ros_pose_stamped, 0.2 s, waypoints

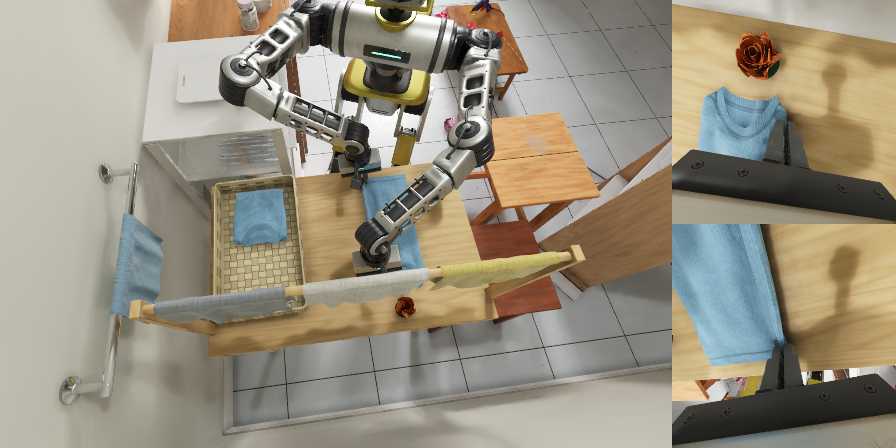R 329 9 27, -6 15 -99, 36 -92 -16, 4. L 607 119 29, 14 23 -96, 37 -92 -16, 4. Base. Camera 838 57 885, -38 -10 -92, -25 97 0
right_pose: {position: {x: 0.3293, y: 0.0089, z: 0.0274}, orientation: {x: -0.979, y: -0.187, z: 0.015, w: 0.081}}
right_gripper: {position: 0.0037}
left_pose: {position: {x: 0.6071, y: 0.1192, z: 0.0289}, orientation: {x: -0.975, y: -0.179, z: -0.088, w: 0.101}}
left_gripper: {position: 0.0042}
base: {forward: 0.0000, left: 0.0000, turn_left: 0.000}

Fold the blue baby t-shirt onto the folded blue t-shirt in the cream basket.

right_pose: {position: {x: 0.3342, y: -0.0037, z: 0.0229}, orientation: {x: -0.978, y: -0.187, z: 0.018, w: 0.092}}
right_gripper: {position: 0.0049}
left_pose: {position: {x: 0.6125, y: 0.1073, z: 0.0248}, orientation: {x: -0.974, y: -0.178, z: -0.085, w: 0.111}}
left_gripper: {position: 0.0058}
